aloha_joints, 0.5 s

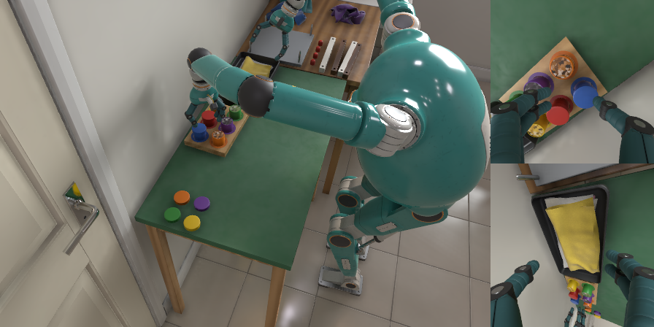R joints 110 98 -85 118 97 -49 -131, 533 -271 137, 40 32 -86, -92 14 -38, 100, tips 0 -59 146, 12 58 147, -12 57 147. L joints 130 49 -109 74 -62 71 88, 609 135 98, 0 -3 -100, 71 70 -2, 62, tips 0 40 146, 12 -39 146, -12 -39 146. Torso joints 388. Base. Camera 181 1010 1009, 21 -62 -76, -94 -33 1
[2.267, 0.862, -1.900, 1.286, -1.083, 1.241, 1.533, 0.49, 0.000, 0.040, 0.146, 0.012, -0.039, 0.146, -0.012, -0.039, 0.146, 1.913, 1.713, -1.478, 2.056, 1.701, -0.855, -2.291, 0.79, 0.000, -0.059, 0.146, 0.012, 0.058, 0.147, -0.012, 0.057, 0.147, 0.388, 0.000, 0.000, 0.000]

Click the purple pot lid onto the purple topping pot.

[2.300, 1.104, -1.973, 1.492, -1.124, 1.206, 1.479, 0.49, 0.000, 0.040, 0.146, 0.012, -0.039, 0.146, -0.012, -0.039, 0.146, 1.914, 1.714, -1.477, 2.056, 1.700, -0.857, -2.290, 0.79, 0.000, -0.059, 0.146, 0.012, 0.058, 0.147, -0.012, 0.058, 0.147, 0.388, 0.000, 0.000, 0.000]
